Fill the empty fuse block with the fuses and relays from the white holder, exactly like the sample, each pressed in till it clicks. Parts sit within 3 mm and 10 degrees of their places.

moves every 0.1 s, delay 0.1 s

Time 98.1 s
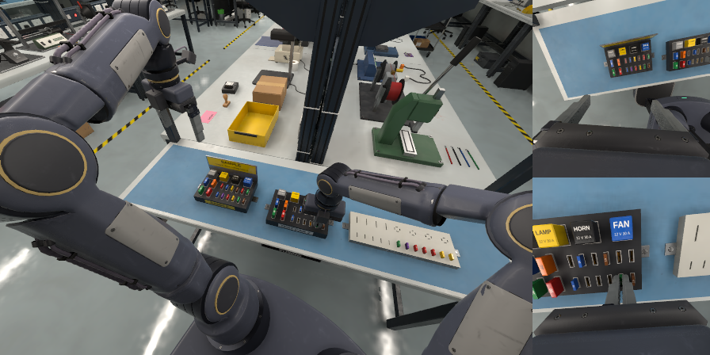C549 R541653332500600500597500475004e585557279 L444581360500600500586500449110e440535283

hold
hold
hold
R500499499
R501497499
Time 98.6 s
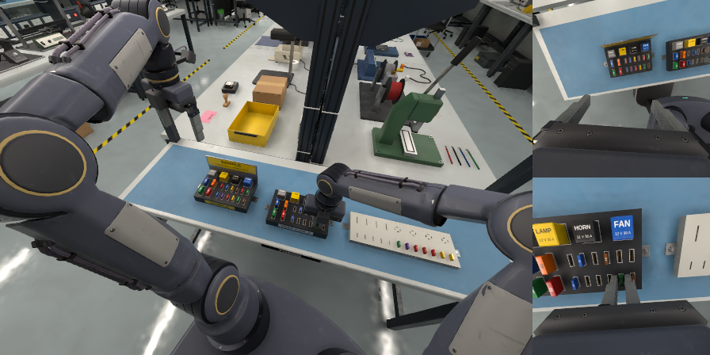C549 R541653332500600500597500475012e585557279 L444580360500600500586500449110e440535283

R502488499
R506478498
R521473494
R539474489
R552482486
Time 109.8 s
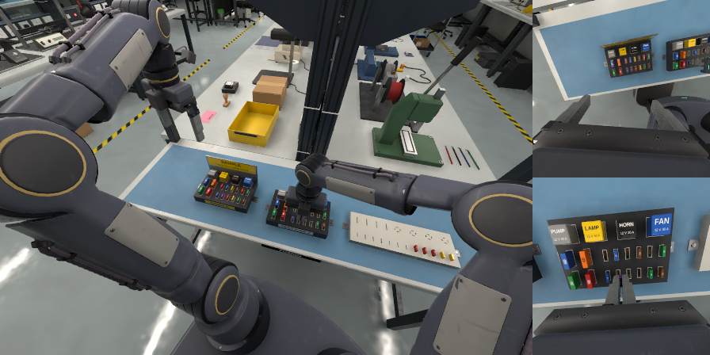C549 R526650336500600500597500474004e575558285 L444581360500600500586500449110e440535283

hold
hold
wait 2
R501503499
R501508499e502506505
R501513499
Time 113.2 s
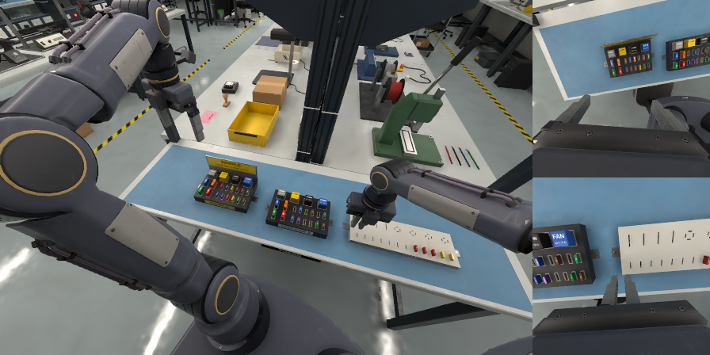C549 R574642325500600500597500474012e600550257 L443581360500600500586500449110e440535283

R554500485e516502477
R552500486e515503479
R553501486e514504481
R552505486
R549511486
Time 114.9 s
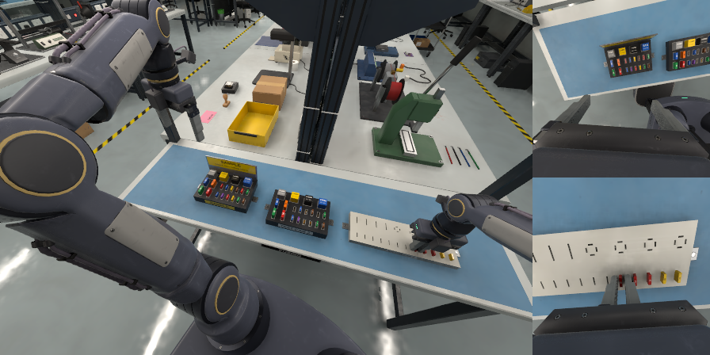C549 R617657315500600500597500474012e613558248 L443580360500600500586500449110e440535283

hold
hold
R500497499
R500489499
R497479501
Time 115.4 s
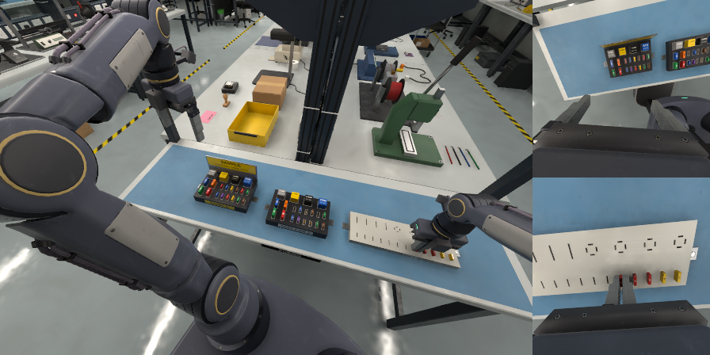C549 R617656315500600500597500474004e613558248 L443580360500600500586500449110e440535283

R485472505
R470471510
R458479515e489493508
R452487517
R449494518
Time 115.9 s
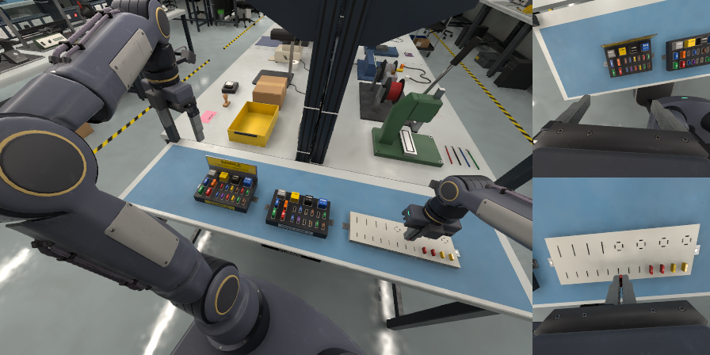C549 R604644319500600500597500474004e608553248 L443580360500600500586500449110e440535283

R447498519
R447500519
R448499518
R449499518e486504527
R448500518e484506529
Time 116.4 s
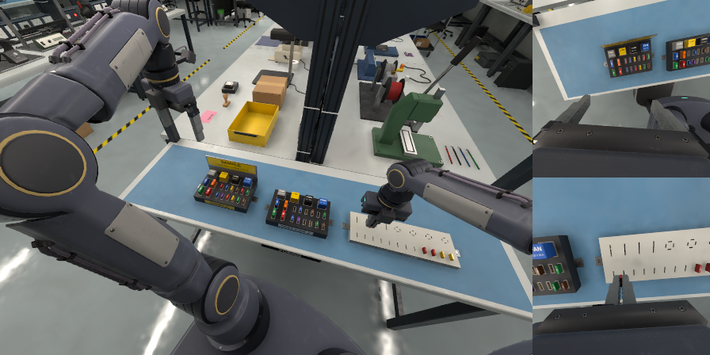C549 R577643329500600499597500474004e601552260 L443580360500600500586500449110e440535283

R448500519e481506530
R449499518e477506529
R449499518e475507529
R448500518e473508529
R449501518e471509528
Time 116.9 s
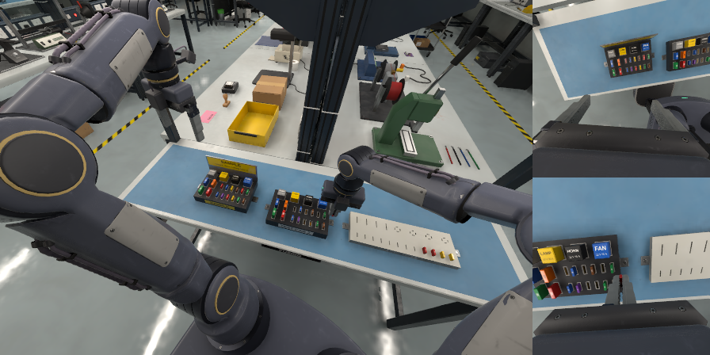C549 R550644338500600499597500474004e590556275 L443580360500600500586500449110e440535283

R449502518e469512528
R455507516
R460511514
R472514510
R483513505
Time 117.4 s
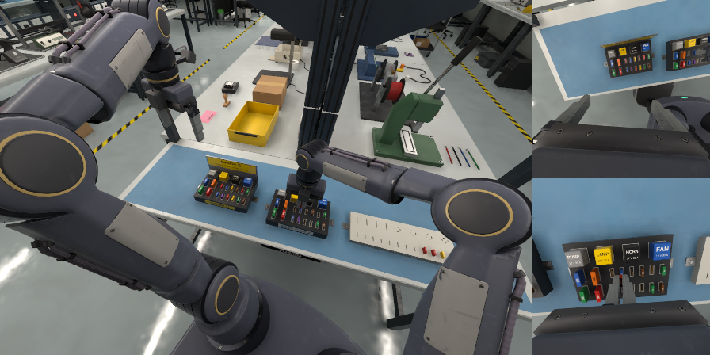C549 R525648347500600499597499474004e572563290 L444581360500600500586500449110e440535282

R493508502
R498503499
hold
hold
hold
hold
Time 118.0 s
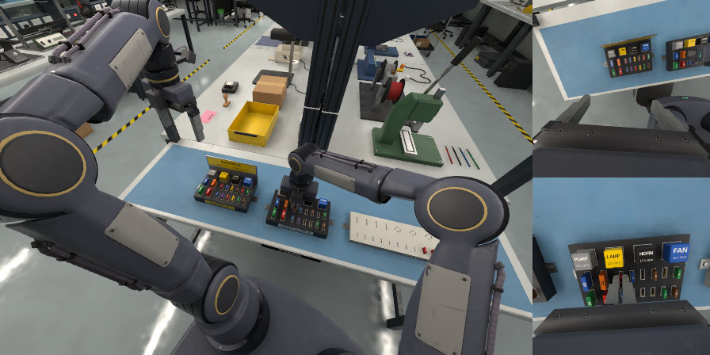C549 R523651348500600500597500474004e571564291 L444580360500600500586500449110e440535282

R500503499
R500507499
R501512499
R500515499
R500514499
hold
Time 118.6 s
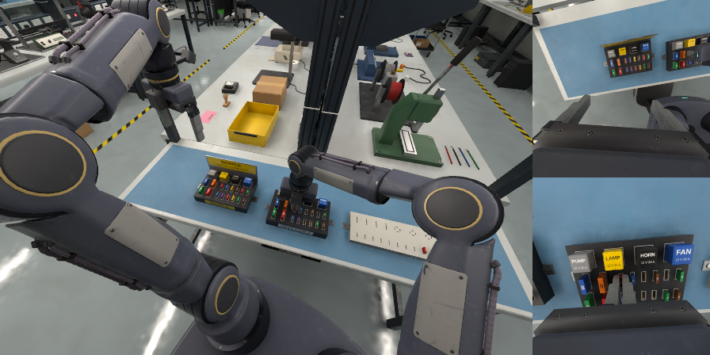C549 R523653348500600500597500474004e570565293 L444580360500600500586500449110e440535283

hold
R500504499
R500500499500500500510
R500499499500500500508
hold
hold
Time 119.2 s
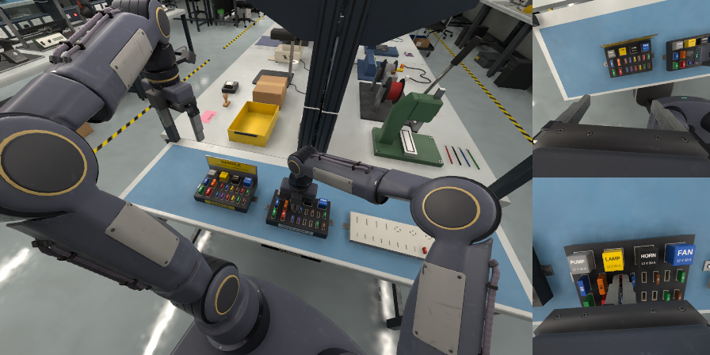C549 R523653348500600500597500474004e570565292 L444581360500600500586500449110e440535283

hold
hold
R501497498
R502489498
R505479497
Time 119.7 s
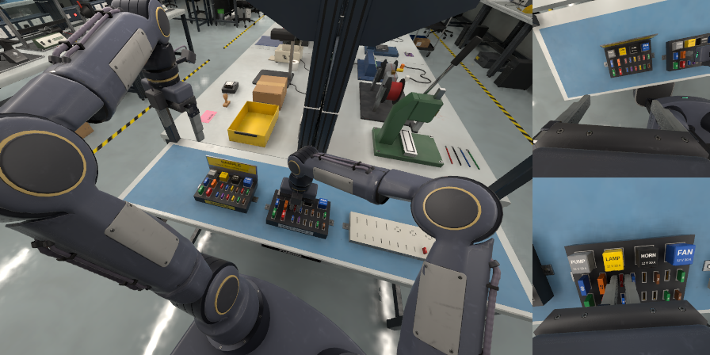C549 R524652348500600500597500474012e570564291 L444580360500600500586500449110e440535282

R518474493e516488486
R533474487e526485479
R545481482e532485474
R549489480
R552495480
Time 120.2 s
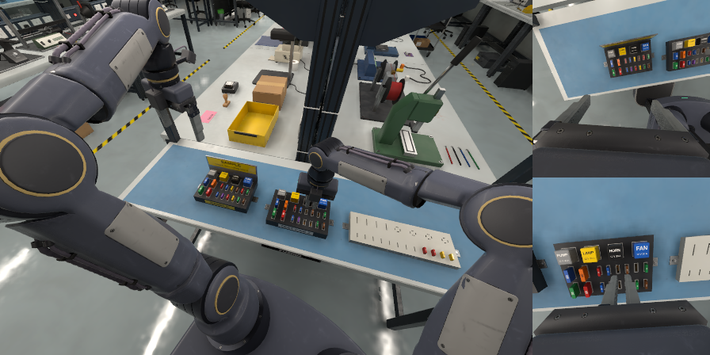C549 R538642343500600500597500474012e579559284 L444580360500600500586500449110e440535283

R552498480
R552500479
R553500479
R553499480e525496471
R551499480
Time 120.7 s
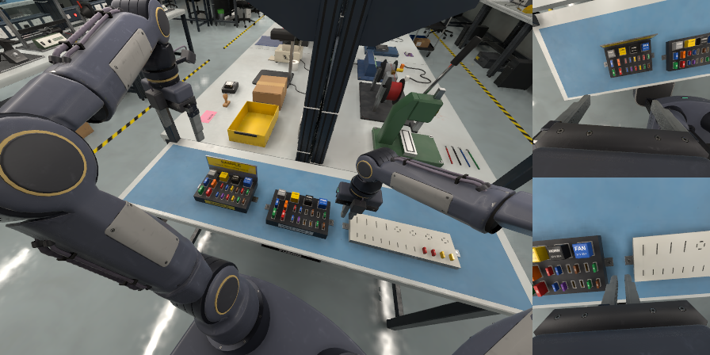C549 R567641333500600500597500474012e597553266 L443580360500600500586500449110e440535283

R552500479
R552500480
R552499480
R552499480
R552500479
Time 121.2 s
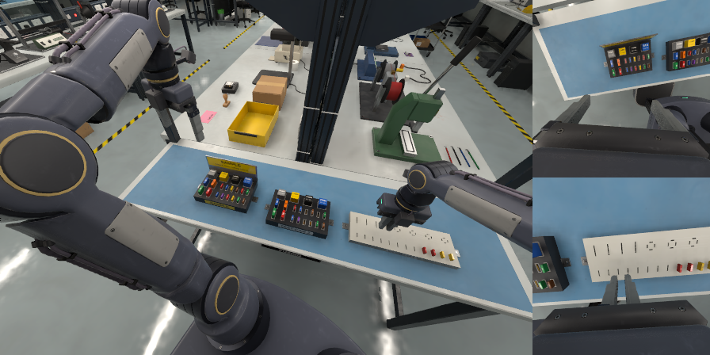C549 R592641324500600500597500474012e603552254 L443581360500600500586500449110e440535283

R552502480e513503479
R551506481e514506482
R548512482e514508487
R538523485
R525531489
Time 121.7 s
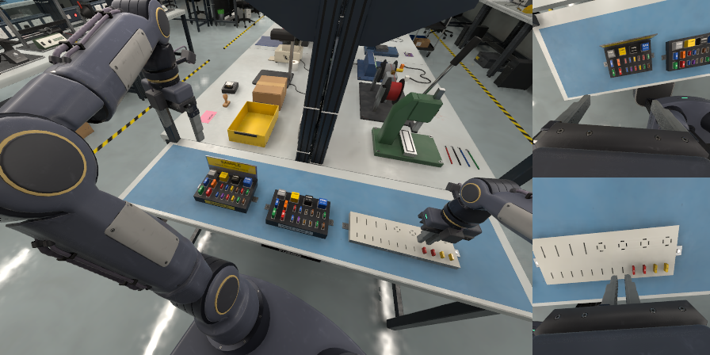C549 R618645315500600500597500474012e610554244 L443581360500600500586500449110e440535283

R512530494
R504523498
R499512500
R499504499
hold
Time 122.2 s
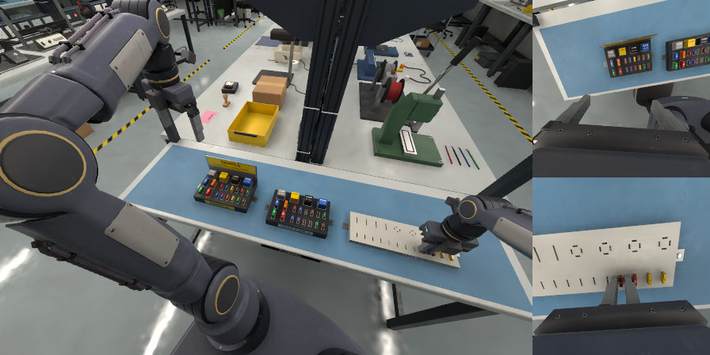C549 R623657313500600500597500474012e615559246 L443581360500600500586500449110e440535283

hold
R500499500501500500488
hold
R500499499500500500500
hold
hold
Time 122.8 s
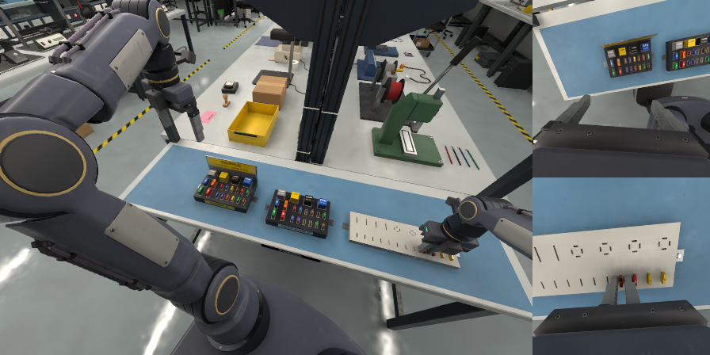C549 R623657313500600500597500474005e615559246 L443581360500600500586500449110e440535283

hold
R499498499
R498489499
R495478501
R481472505
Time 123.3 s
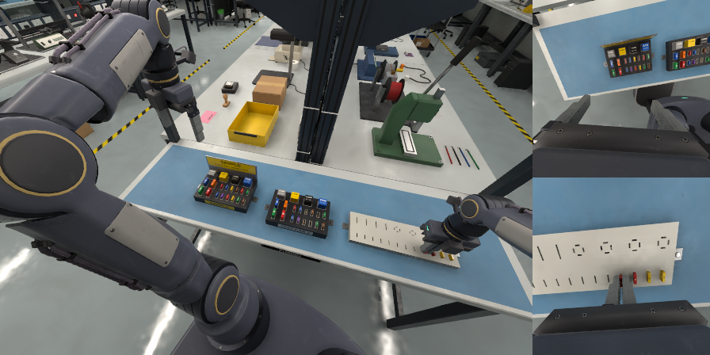C549 R622653313500600500597500474004e613557245 L443581360500600500586500449110e440535283

R464474508
R451481511
R446489513e488494512
R444496514e490498517
R443499513e489499520
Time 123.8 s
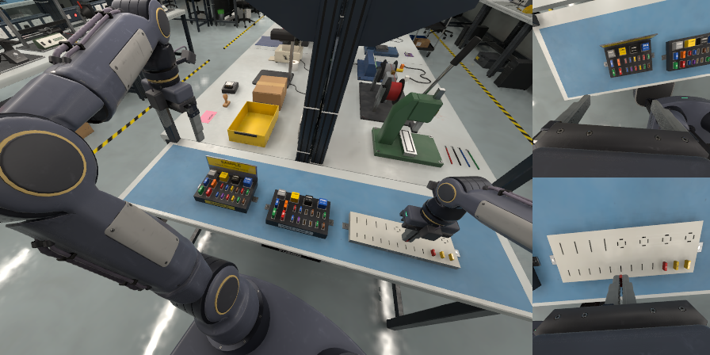C549 R599644319500600500597500474004e606552249 L443580360500600500586500449110e440535283

R443499513e487499522
R445499513e486500524
R444500513e485501526
R445500513
R444499514
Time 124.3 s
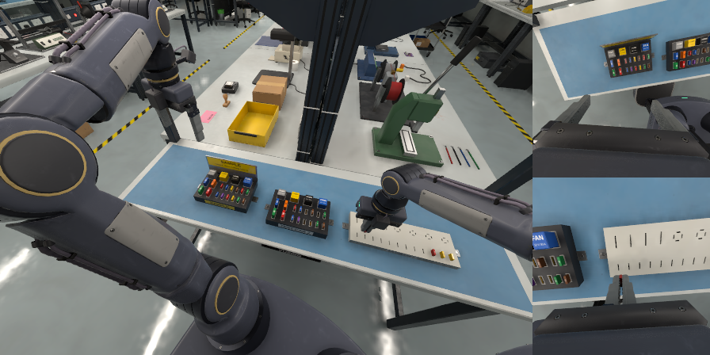C549 R572645325500600500597500474004e600551258 L444580360500600500586500449110e440535283

R445499513
R445500513
R446501513
R448505512e475509530
R454509510e477511527
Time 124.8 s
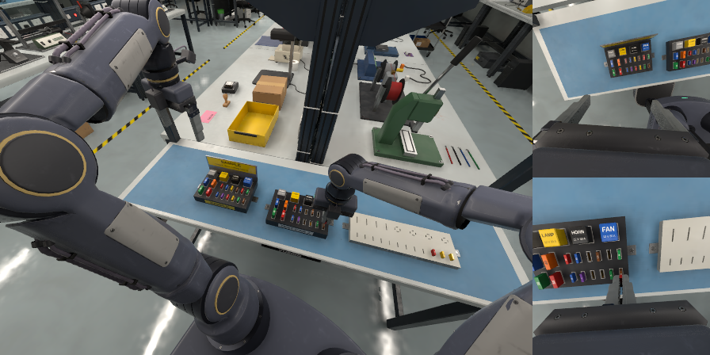C549 R544645332500600500597499474004e587553273 L444580360500600500586500449110e440535283

R466513507
R480513504
R492508502
R498503500
R500500499
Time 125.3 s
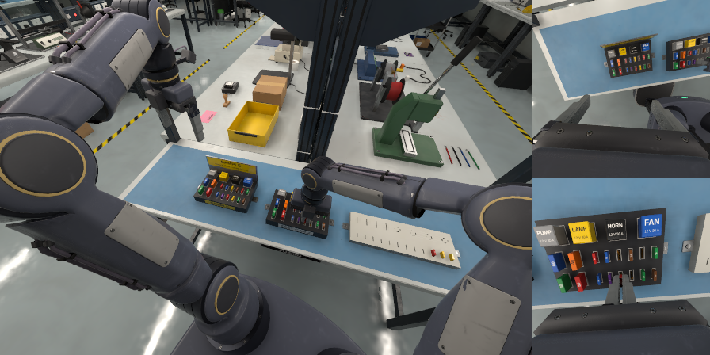C549 R531650335500600500597500474004e579558283 L444581360500600500586500449110e440535283

hold
hold
R501503499
R501507499
R501512499
R500515499
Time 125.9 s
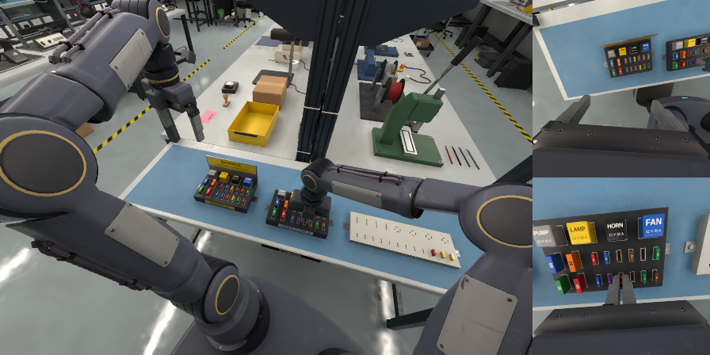C549 R531652335500600500597500474004e579558284 L444581360500600500586500449110e440535283

R500514499
hold
hold
R500504498
R500500499500500500510
R500499499500500500508
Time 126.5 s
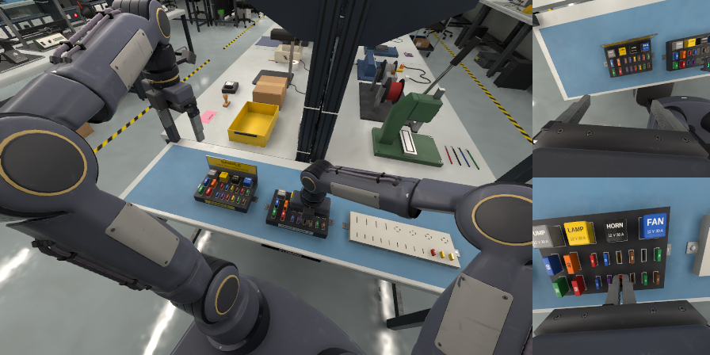C549 R531653335500600500597500474004e578559284 L444581360500600500586500449110e440535283

hold
hold
hold
R500499498
R501497498
R503489498
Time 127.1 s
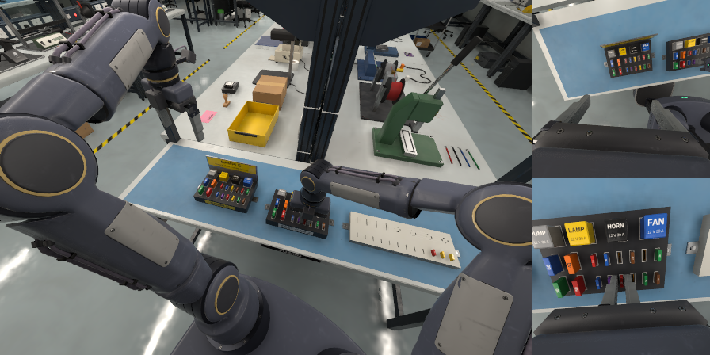C549 R531653335500600500597500474012e578558284 L444580360500600500586500449110e440535283

R508480497
R523475493
R539476489e526489474
R550484486
R555492485
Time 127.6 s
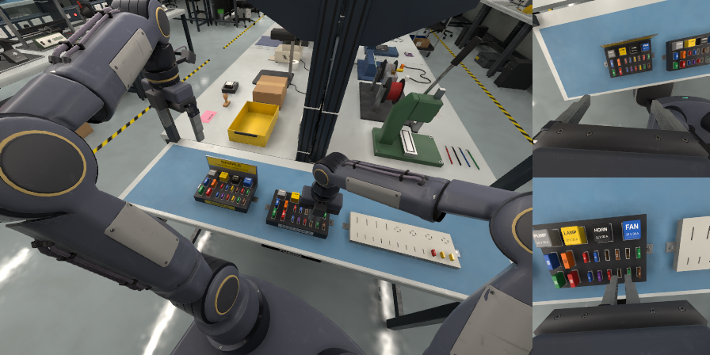C549 R540644333500600501597500474012e584554276 L444581360500600500586500449110e440535283

R555497484
R556498484
R556499484
R556500484
R557500484e520501474
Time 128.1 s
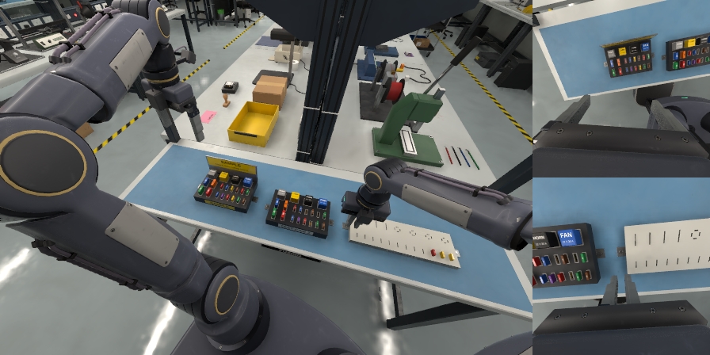C549 R568642326500600501597500474012e597551261 L443581360500600500586500449110e440535283

R556500484
R555499485
R556499484
R557499484
R557501484
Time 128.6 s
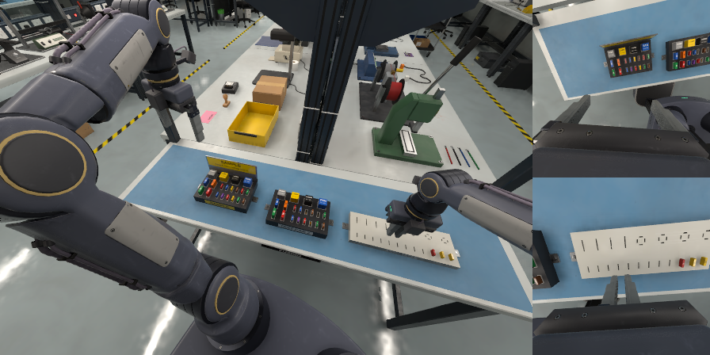C549 R600642318500600501597500474012e607551246 L443581360500600500586500449110e440535283

R556505485
R553510486
R544520488e517516496
R533529490
R517530495
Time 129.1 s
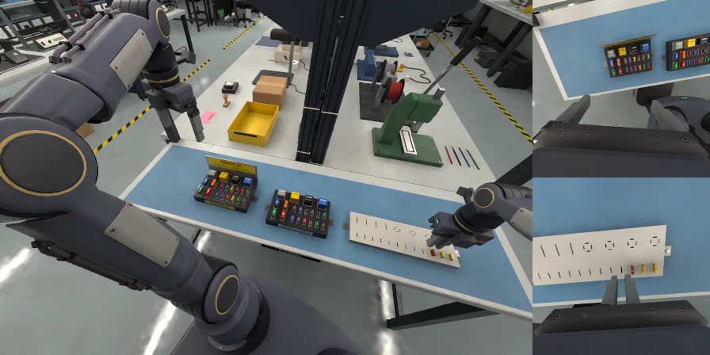C549 R624647313500600500597500474012e612555242 L443581360500600500586500449110e440535283

R506524498
R499513499
R499504499
hold
R500499500500500500500
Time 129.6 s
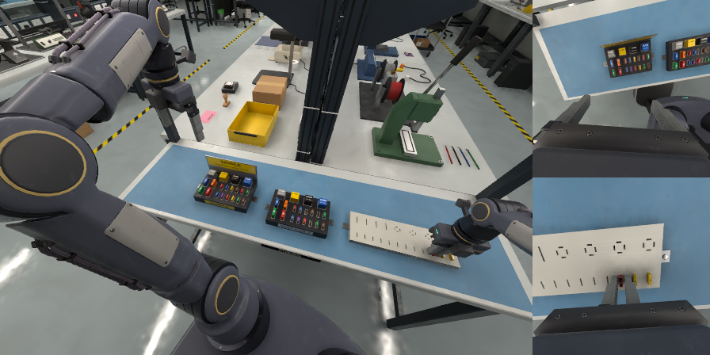C549 R629657312500600500597500474012e616559244 L443580360500600500586500449110e440535283

hold
R499499499500500500488
hold
hold
hold
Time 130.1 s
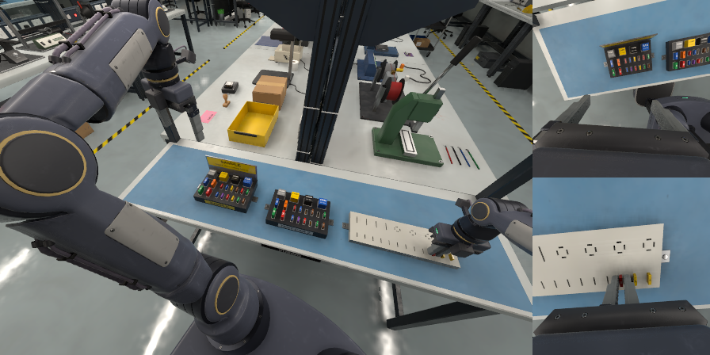C549 R629657312500600500597500474005e616559244 L443580360500600500586500449110e440535283

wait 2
R500498499
R500489499
R497479501
R484471506
R469471511
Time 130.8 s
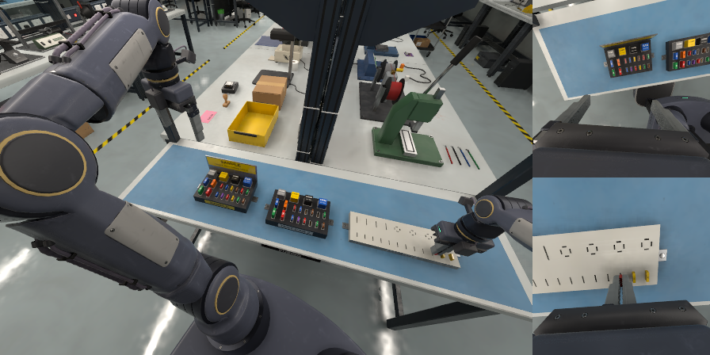C549 R628653312500600500597500474004e615558243 L443580360500600500586500449110e440535283

R457478515
R450487518
R448495519
R446498520e492500521
R447499519
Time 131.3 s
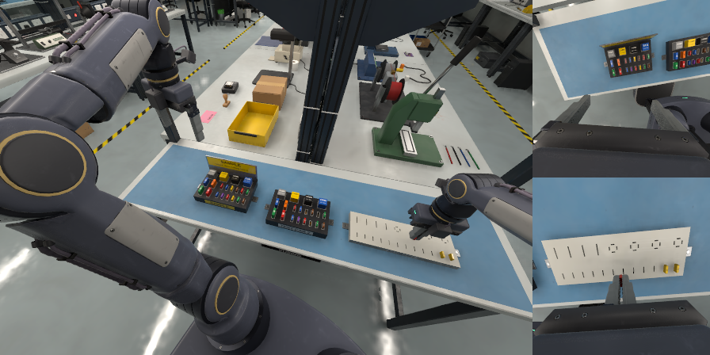C549 R604643320501600500597499474004e607553250 L443580360500600500586500449110e440535283

R447500519
R447500519
R448500519
R448499519
R448499519
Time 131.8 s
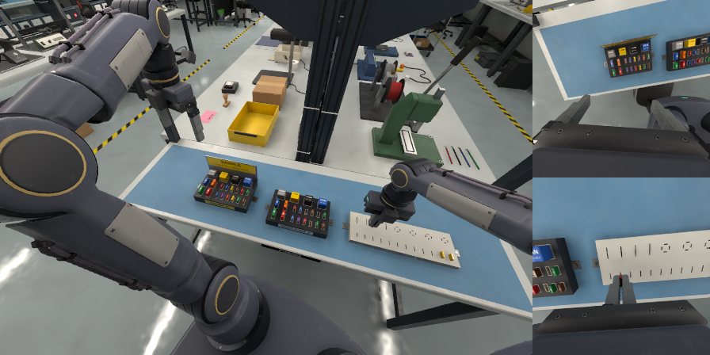C549 R579644329500600500597500474004e601553261 L443581360500600500586500449110e440535283

R447500519e481508531
R448502519
R451507518
R458511515
R471514510
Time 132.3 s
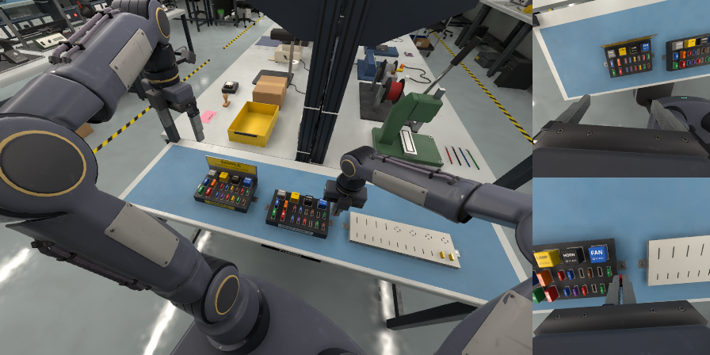C549 R552645339500600500597500474004e589557277 L444581360500600500586500449110e440535283

R483514505
R493509502
hold
hold
hold
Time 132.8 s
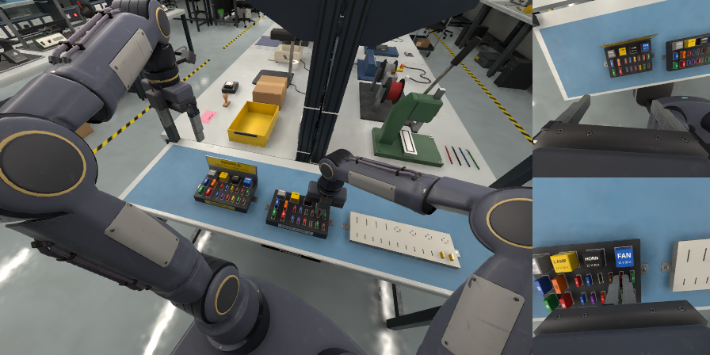C549 R544651342500600500597500474004e584560283 L444581360500600500586500449110e440535283

hold
R501503498
R501507499
R500512499
R500515499
R500514498
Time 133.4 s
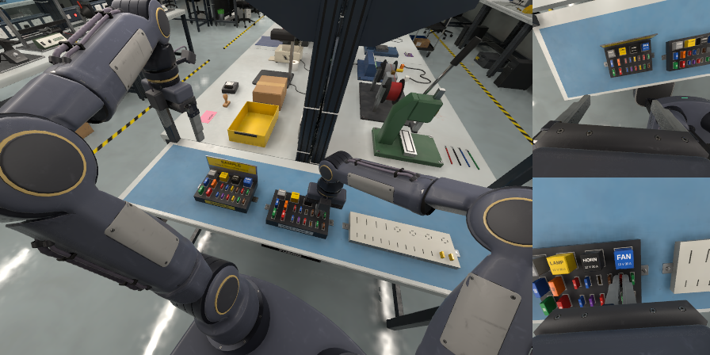C549 R544653343500600500597500474004e584561284 L444581360500600500586500449110e440535283

hold
hold
R500504498
R500500499499500500510
R500499499499500500508
hold
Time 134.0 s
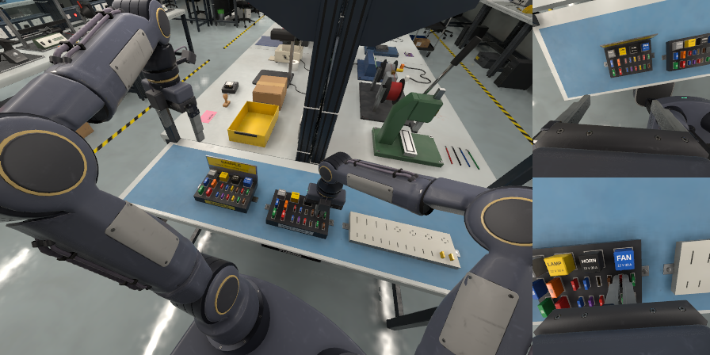C549 R544653343501600500597499474004e584561284 L444581360500600500586500449110e440535283

hold
R500499498
hold
R500497499
R501489499
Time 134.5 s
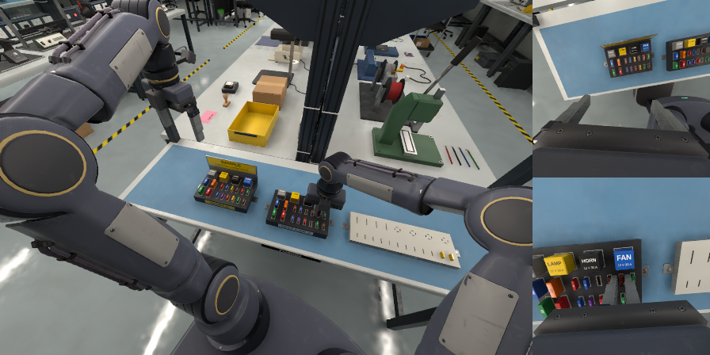C549 R544653342500600500597500474012e584561284 L444581360500600500586500449110e440535283

R505479497e506494491
R519473492
R535475486
R547481481
R552490479
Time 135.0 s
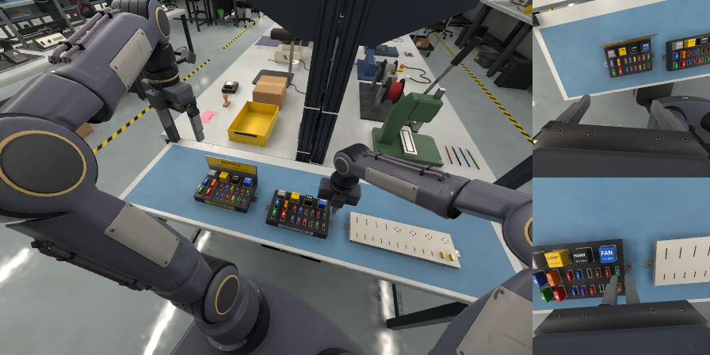C549 R553643339500600500597500474012e588557277 L444581360500600500586500449110e440535283

R553496479
R553499479
R553499479500500500500e522498470
R554500478
R553500479
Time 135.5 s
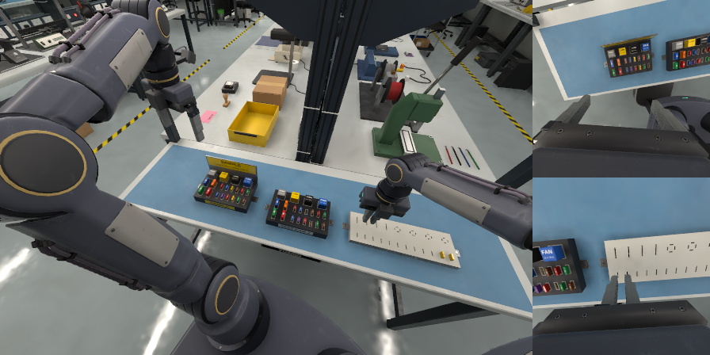C549 R581641329500600500597500474012e600553261 L443580360500600500586500449110e440535283

R554500479
R552499479
R553499479
R552500479
R553501479e513505482
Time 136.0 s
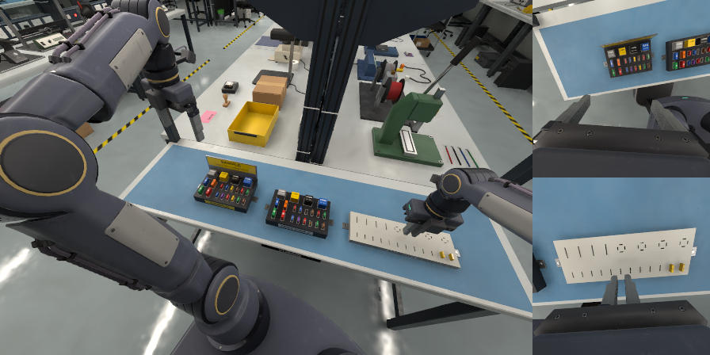C549 R608641319500600500597500474012e607552248 L443580360500600500586500449110e440535283

R552506479
R550512481
R540523485
R527531489
R513531494
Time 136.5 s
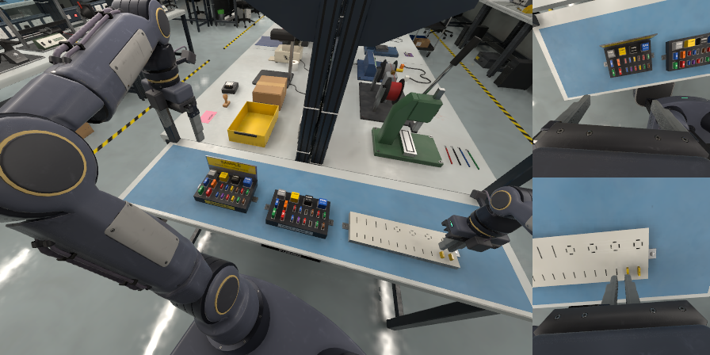C549 R633648311500600500597500474012e614556242 L443581360500600500586500449110e440535283

R504524497
R500513499
hold
hold
hold
R499499499500500500488
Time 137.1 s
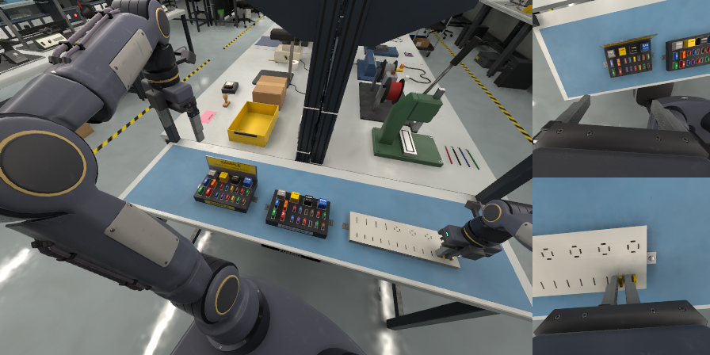C549 R635657310500600500597500474012e617561243 L443581360500600500586500449110e440535283

hold
hold
hold
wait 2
R500493499
R500482499
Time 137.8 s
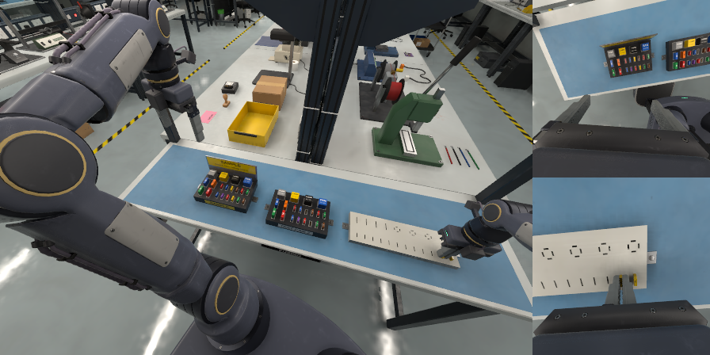C549 R635657310500600500597500474004e617561243 L443581360500600500586500449110e440535283

R491472503
R476468508
R460472514e487488502
R450482517
R446492519
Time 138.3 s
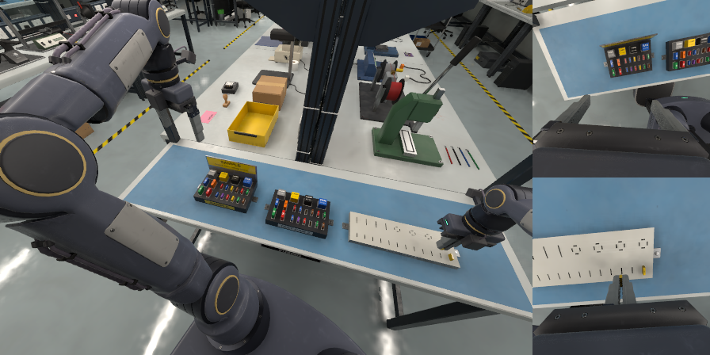C549 R626645313500600500597500474004e612555242 L443581360500600500586500449110e440535283

R443496521
R444499520
R443499519
R444499519
R444500519e489503526
